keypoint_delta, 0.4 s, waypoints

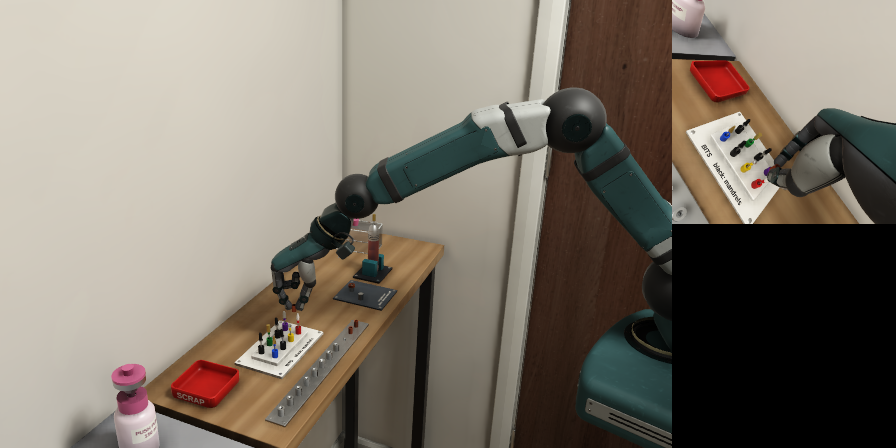R -78 582 1018, 1 100 0, -99 1 16, 0, tips 15 38 124, 16 57 125, 6 44 66. Camera 661, 0 39 92, 100 0 0

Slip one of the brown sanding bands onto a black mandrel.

R474504497497501501497501501t501504498i501496499m500500500
